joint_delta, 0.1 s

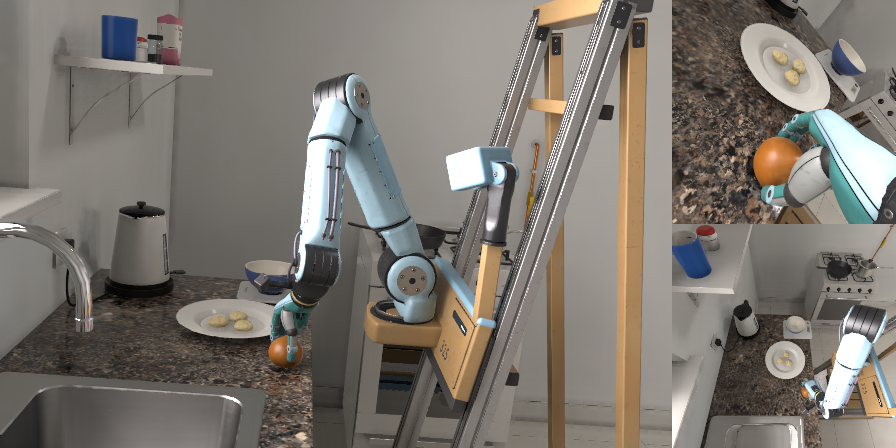R joints -4 23 53 141 -52 64 168, 489 106 40, -1 3 -100, 34 -94 -3, 64, tips 15 5 124, 24 84 125, 6 86 125, -9 40 60, -21 40 54. Torso joints 630. Camera 487 1487 600, -6 -98 -20, -99 4 9

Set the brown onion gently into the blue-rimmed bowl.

R548436522496551501426485t501524498i499490499m500487498r500500498l500500498
